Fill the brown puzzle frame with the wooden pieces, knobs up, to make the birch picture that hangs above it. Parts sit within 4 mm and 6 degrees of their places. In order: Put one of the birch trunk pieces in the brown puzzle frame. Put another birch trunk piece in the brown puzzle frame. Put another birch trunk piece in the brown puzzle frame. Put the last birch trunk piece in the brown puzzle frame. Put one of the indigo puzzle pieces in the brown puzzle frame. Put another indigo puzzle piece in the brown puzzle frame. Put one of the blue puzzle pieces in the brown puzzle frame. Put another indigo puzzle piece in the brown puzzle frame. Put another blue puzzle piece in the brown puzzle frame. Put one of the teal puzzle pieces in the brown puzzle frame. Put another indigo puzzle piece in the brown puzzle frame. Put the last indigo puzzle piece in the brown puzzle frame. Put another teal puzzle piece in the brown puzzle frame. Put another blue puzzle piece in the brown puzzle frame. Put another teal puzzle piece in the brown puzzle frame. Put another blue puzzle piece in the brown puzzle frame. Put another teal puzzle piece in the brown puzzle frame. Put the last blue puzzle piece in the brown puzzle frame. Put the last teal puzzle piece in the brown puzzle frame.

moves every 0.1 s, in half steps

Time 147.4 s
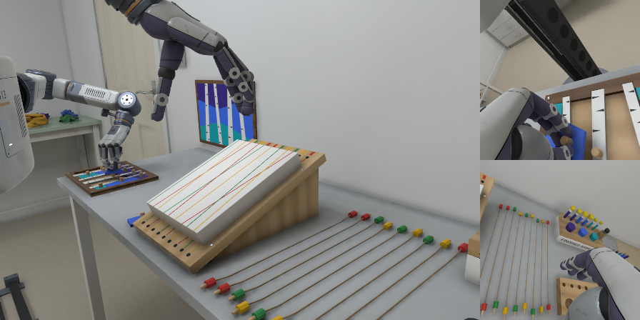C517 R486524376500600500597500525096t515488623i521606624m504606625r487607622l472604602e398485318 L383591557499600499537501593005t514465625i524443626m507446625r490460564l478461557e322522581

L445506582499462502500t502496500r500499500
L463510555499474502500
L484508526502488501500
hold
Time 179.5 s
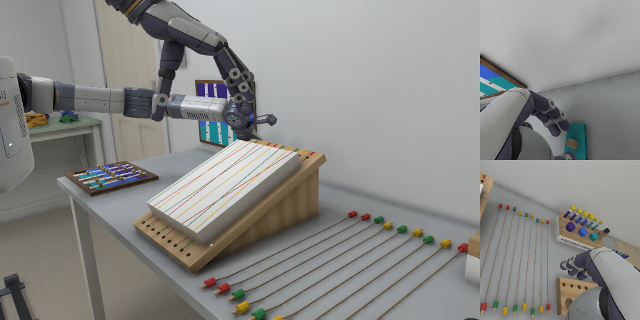C517 R486524376500600500597500525096t515488623i521606624m504606625r487607622l472604602e398485318 L507596548500600500464500407024t515473624i524434625m507434625r490460566l479461560e417538545

L500532500t500496500m500504500
L500524500t500496500i500505500m500505500
L500512500t500496500i500503500
L500504500t501500500i500501500m499500500
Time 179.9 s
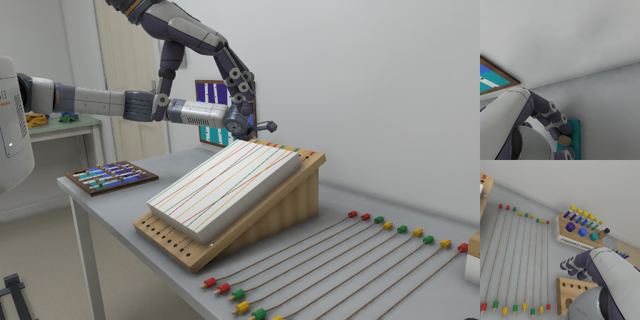C517 R486524376500600500597500525096t515488623i521606624m504606625r487607622l472604602e398485318 L507600548500600500464500407014t515468624i524439625m507439625r490460566l479461560e417541544

Lt500499500i500501500m499500500r500500499l500500499
Lm500501500
hold
Lt500496500i500505500m500504500r500500501l500500501
Lt500496500m500505500l500500501
Lt500496500i500505500
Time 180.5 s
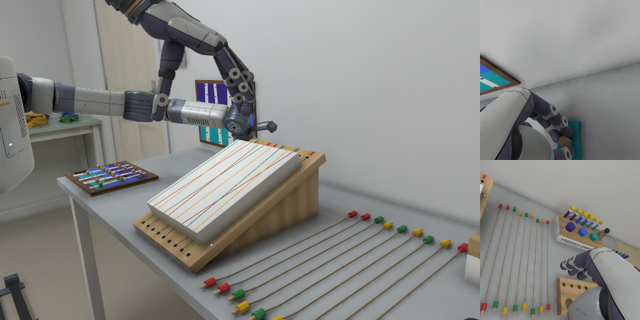C517 R486524376500600500597500525096t515488623i521606624m504606625r487607622l472604602e398485318 L507600548500600500464500407007t515465624i524444626m506442625r490460566l479461560e417541543

Lt500496500i500506500m500505500
Lt500501500i500506500m500499500
Lt500498499i499501499m500501499r500500499l500500499
L500490500i499499499r500500498e501488503
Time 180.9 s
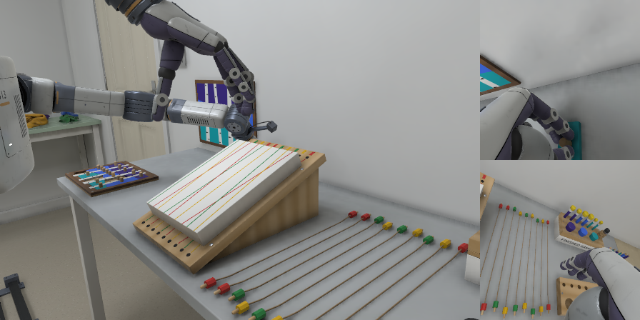C517 R486524376500600500597500525096t515488623i521606624m504606625r487607622l472604602e398485318 L507600548500600500464500407006t515466624i524447626m506443625r490460566l479461559e417541544

L500468500l500499498
L500452500
L498454499r500499499
L501468498m500501500
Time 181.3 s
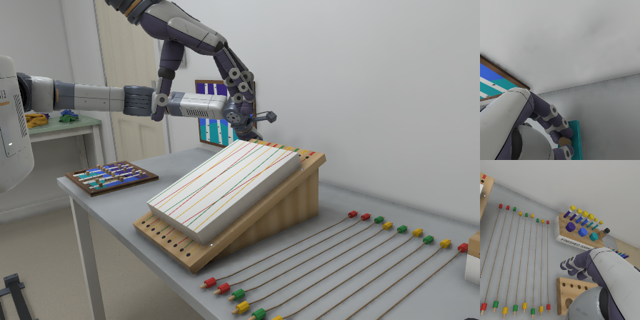C517 R486524376500600500597500525096t515488623i521606624m504606625r487607622l472604602e398485318 L507592548500600500464500407006t515465624i524445625m506443625r490460564l478460558e417537545

L502484501
hold
L500500500
hold
L496500501500502500500
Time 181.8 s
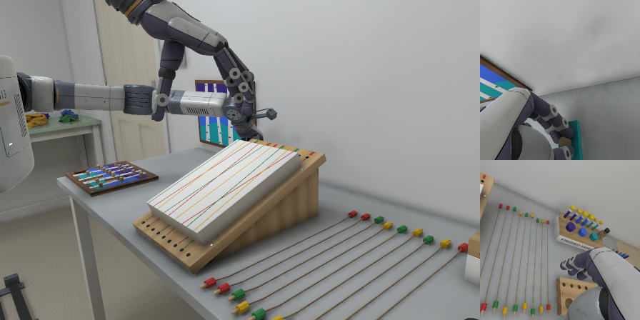C517 R486524376500600500597500525096t515488623i521606624m504606625r487607622l472604602e398485318 L507591548500600500464500407006t515465624i524445626m506443626r490459564l478460558e417536545

L480500501500514500500
L458500504500528500500
L425500507500548500500
L401500509500564500500e386490614
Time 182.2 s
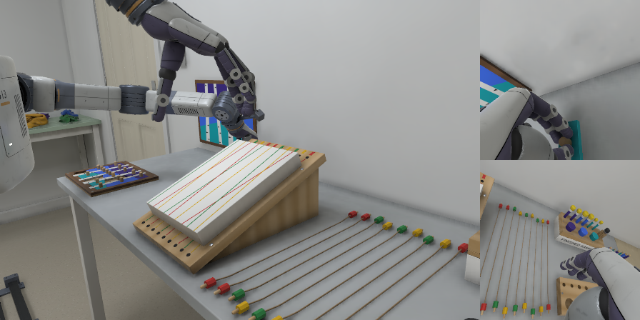C517 R486524376500600500597500525096t515488623i521606624m504606625r487607622l472604602e398485318 L500591549500600500448500415006t515465624i524445626m506443626r490459564l478460558e408537557

L382500508500576500500
L366500506499588502500
L355500507499594502500
L350500509500598500500
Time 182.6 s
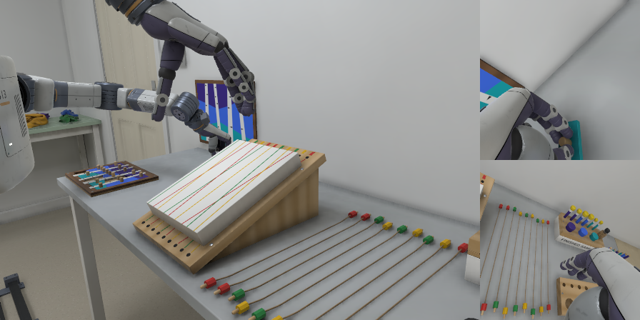C517 R486524376500600500597500525096t515488623i521606624m504606625r487607622l472604602e398485318 L475591551500600501410500456006t515465624i524445626m506443626r490459564l478460558e378534578

L356500509498594499500
L367500509497588501500
L382500508497580501500
L389500506500576500500
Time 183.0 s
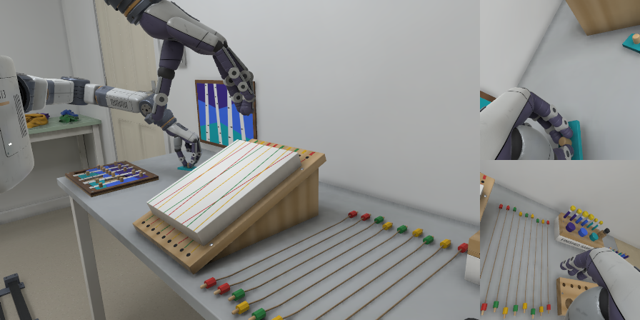C517 R486524376500600500597500525096t515488623i521606624m504606625r487607622l472604602e398485318 L448591552500600501401500515006t515465624i524445626m506443626r490459564l478460558e348528584

L390500509500574500500
L390500509498572499500
L386500509498576499500
L382500508497580501500
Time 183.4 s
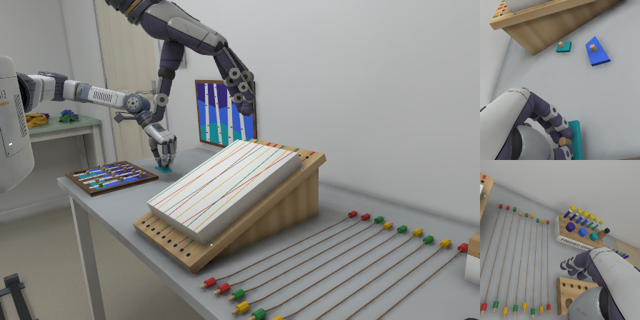C517 R486524376500600500597500525096t515488623i521606624m504606625r487607622l472604602e398485318 L426591554501600501420500560006t515465624i524445626m506443626r490459564l478460558e330523583

L371498508497588501500
L362498509497592501500e442486483
L354500510498598499500e443490481
L354500510498600499500
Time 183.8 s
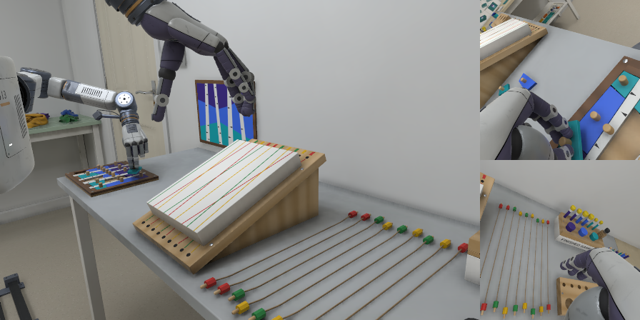C517 R486524376500600500597500525096t515488623i521606624m504606625r487607622l472604602e398485318 L403591555502600500462500592006t515465624i524445626m506443626r490459564l478460558e317520579

L354500510497600501500
L354500510499598504500
L377502511499582504500
L413506506499558502500
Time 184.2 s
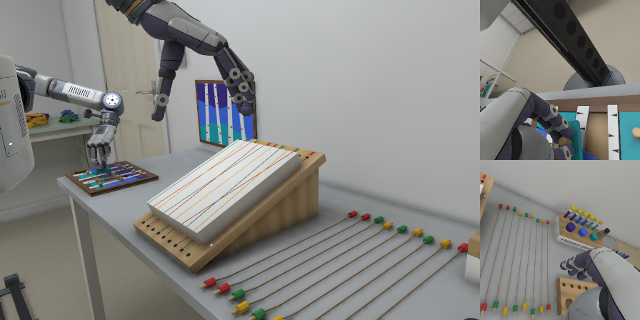C517 R486524376500600500597500525096t515488623i521606624m504606625r487607622l472604602e398485318 L372591558502600498532501595006t515465624i524445626m506443626r490459564l478460558e307516575

L454508504499532502500
L482506504499514502500
hold
hold
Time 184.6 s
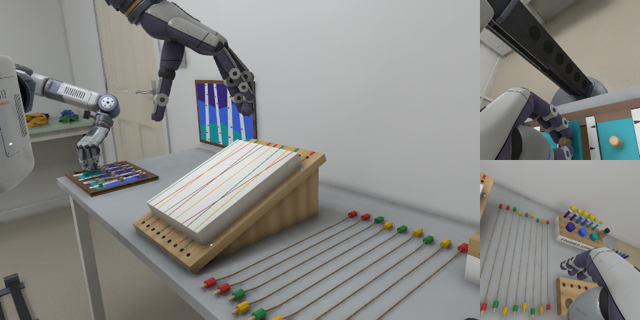C517 R486524376500600500597500525096t515488623i521606624m504606625r487607622l472604602e398485318 L366592558501600498545502589006t515465624i524445626m506443626r490459564l478460558e306515574

L500500500499500502500
hold
hold
L503512499513500500500
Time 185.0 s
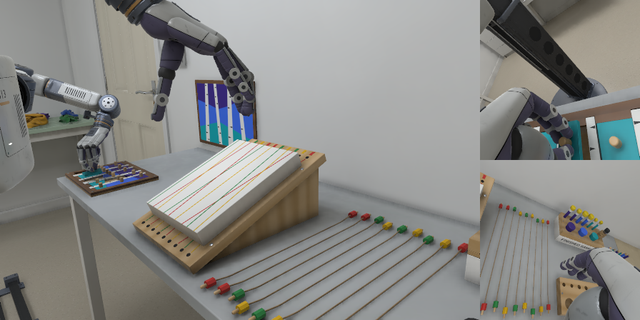C517 R486524376500600500597500525096t515488623i521606624m504606625r487607622l472604602e398485318 L365592558500600497545502589006t515465624i524445626m506443626r490459564l478460558e306515574

L501524498523500500500
L501524496522500499500e502506501
L499516497
L499508496500500500500
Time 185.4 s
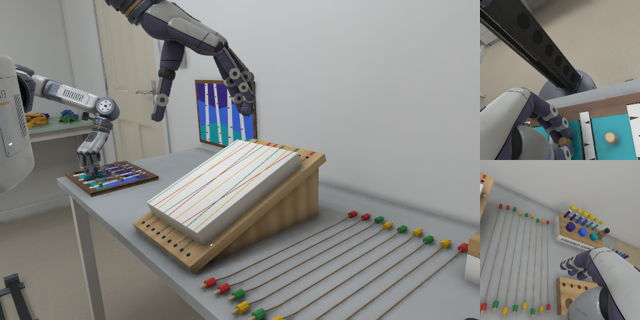C517 R486524376500600500597500525096t515488623i521606624m504606625r487607622l472604602e398485318 L366596558500600509546491589006t515465624i524445626m506443626r490459564l478460558e306516574

L499504496496500501500
L501506498490500498500
L499508504486498497500
L500510506484498496500
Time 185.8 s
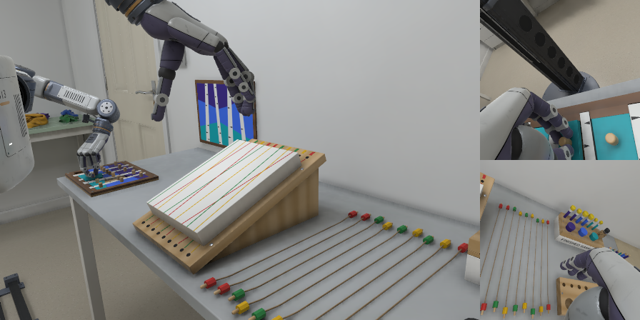C517 R486524376500600500597500525096t515488623i521606624m504606625r487607622l472604602e398485318 L366598558501600504545496589006t515465624i524445625m506443626r490459564l478460558e307516574

L500510506488500498500
L501508504
hold
hold
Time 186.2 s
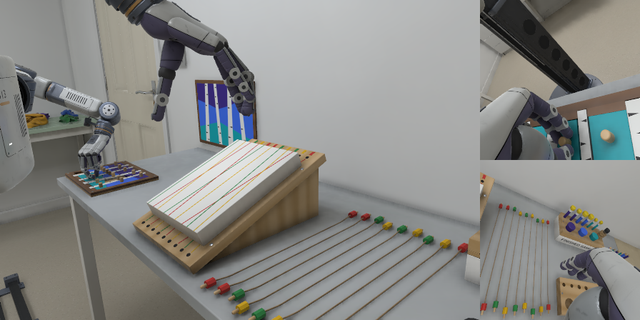C517 R486524376500600500597500525096t515488623i521606624m504606625r487607622l472604602e398485318 L366599558502600498545501589006t515465624i524445626m506443626r490459564l478460558e307516575

Lt500499500
L500502500498500499500m500501500
Lt500501500i500499500m500499500
L500496500t500503500i500496500m500496500
L498476499t500505500i500494500m500494500
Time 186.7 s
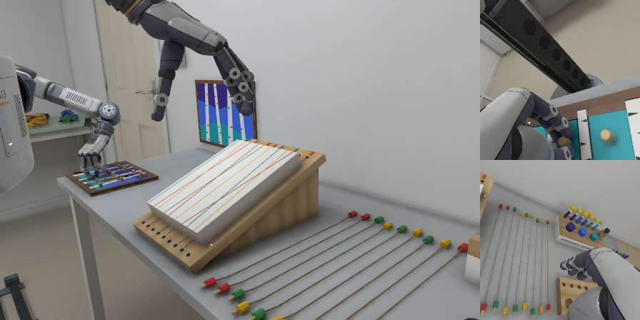C517 R486524376500600500597500525096t515488623i521606624m504606625r487607622l472604602e398485318 L366599558502600497545501589007t515465624i524444625m506443626r490459564l478460558e307516575

L501458498t500509500i500488500m500490500r500500501l500500501
L517462489502508501500t500506500i500491500r500500502
L539482476502518501500m500495500
L576496455499534502500m500499500
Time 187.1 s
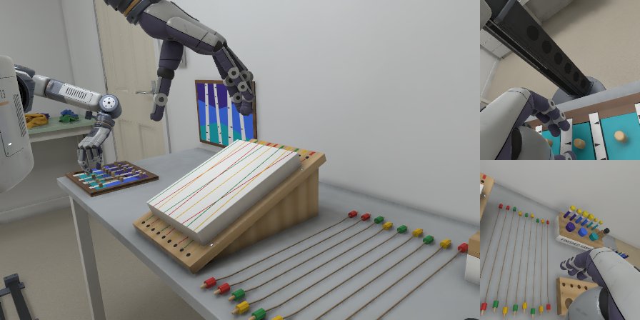C517 R485524376500600500597500525096t515488623i521606624m504606625r487607622l472604602e398485318 L369593556502600498550500587025t515473624i524433625m506432626r490459565l478460559e309517575

L604500438499546502500l501501501
L620500427502554501500
L624500422502556501500r500501500
L622500423500556500500e688546511
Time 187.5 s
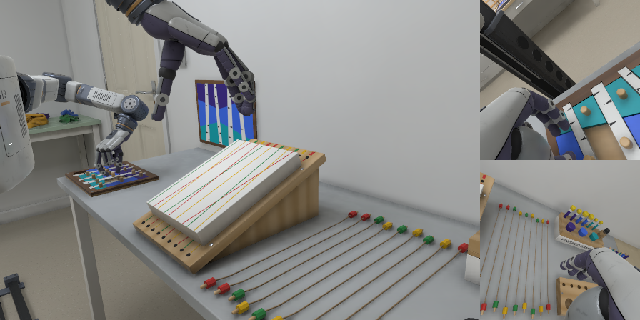C517 R486524376500600500597500525096t515488623i521606624m504606625r487607622l472604602e398485318 L390593543500600498576501565026t515473624i524433625m506433626r490459566l479461560e339526584

L620500422500556500500e689536490
L622500423501556498500
L622500421503556499500
L622500421503556499500
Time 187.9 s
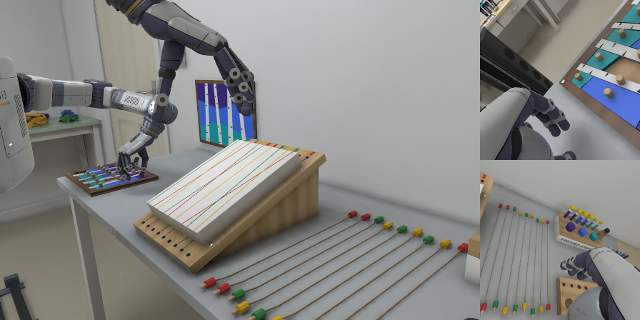C517 R486524376500600500597500525096t515488623i521606624m504606625r487607622l472604602e398485318 L414593527500600499595501531026t515473624i524433625m506433626r490460566l479461560e376533579

L622500421501556498500e665490415
L621500420501556498500e655450403
L616500427501552498500e636442394
L591508442501542498500e599464408
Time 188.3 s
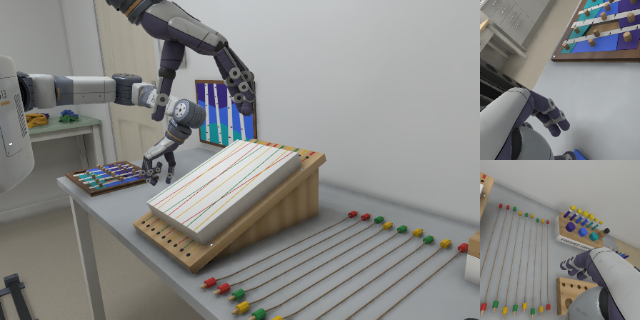C517 R486524376500600500597500525096t515488623i521606624m504606625r487607622l472604602e398485318 L438593512500600500600500494026t515473624i524433625m506433626r490460566l479461560e406527560

L561514461501528498500e560494435
L528512482501514498500
L508506495
hold
